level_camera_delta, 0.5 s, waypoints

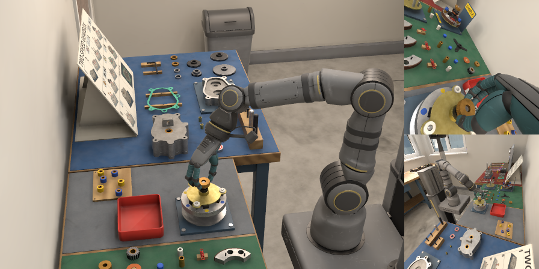R -4 868 1069, 1 100 1, -80 2 -60, 24, tips 14 22 104, 20 59 105, 5 59 105. Base. Camera 979, -1 56 83, 100 1 0

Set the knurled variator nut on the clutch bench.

R500498499498351501484t501521493i498488496m500487495 B500500500
